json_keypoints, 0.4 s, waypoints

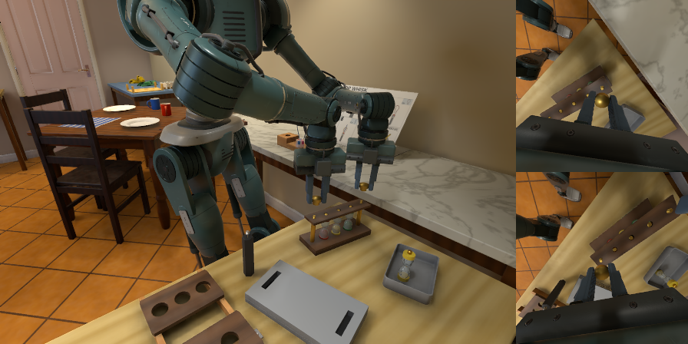R 370 -89 147, 1 0 -100, 84 54 1, 23. L 456 43 145, 0 1 -100, 98 21 0, 24. Base. Camera 550 -672 483, -46 79 -41, 86 51 -1
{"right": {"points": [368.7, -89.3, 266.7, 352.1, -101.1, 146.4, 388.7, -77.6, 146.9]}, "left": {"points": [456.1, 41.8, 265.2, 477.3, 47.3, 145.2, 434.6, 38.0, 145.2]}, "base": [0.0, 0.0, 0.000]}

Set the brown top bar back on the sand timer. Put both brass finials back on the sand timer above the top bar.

{"right": {"points": [367.7, -89.1, 258.6, 360.8, -94.6, 138.5, 378.0, -83.6, 138.7]}, "left": {"points": [456.1, 42.1, 257.1, 466.1, 45.2, 137.1, 446.0, 40.9, 137.0]}, "base": [-0.6, 0.2, 0.000]}
